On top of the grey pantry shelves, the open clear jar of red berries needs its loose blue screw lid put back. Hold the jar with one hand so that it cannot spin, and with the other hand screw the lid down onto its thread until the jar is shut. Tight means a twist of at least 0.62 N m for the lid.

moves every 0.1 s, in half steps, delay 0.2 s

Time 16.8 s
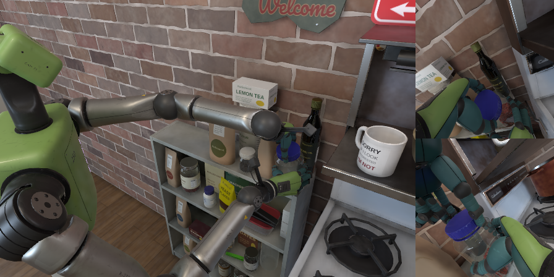C532 R564651432531527591595482473084t516497625i520596625m504597625r487594622l472593608e467667338 L559631429522597514454523414065t516492625i524412626m506412625r490460562l479461556e466594448

L499500502521596513500e475492601
L497502501521594513500r500499497l500499498e472496585
L498502499521596513500e473498573
L500500500520590511500
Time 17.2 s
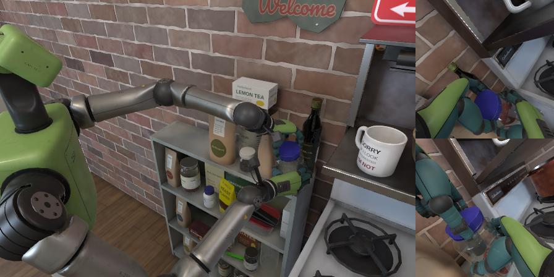C532 R564651431531527591595482473084t516497625i520596625m504597625r487594622l472593608e467667338 L559631429521597514406524476065t516493625i524413626m506413625r491460558l479460553e461592475

L500498500518580510500t501459491r499499499l500499499
L501500503514566509500
Rt500542497 L502500501509550505500
L500500500507542504500r500499499l500499499
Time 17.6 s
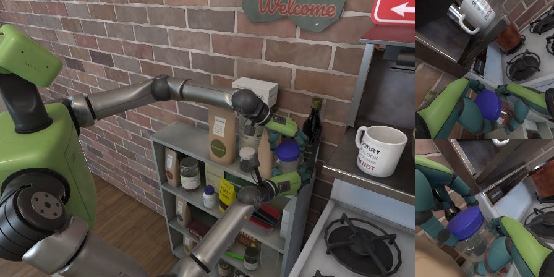C532 R564651431531527591595482473084t515497625i521596625m504597625r487594622l472593608e467667338 L559631429521597515406516531065t516493625i524413626m506413625r490459557l478459552e458593482

L500498500509540505500
L500500500509538505500
L500500500509538505500
L500500500509540505500t496459491m501520496r500499500
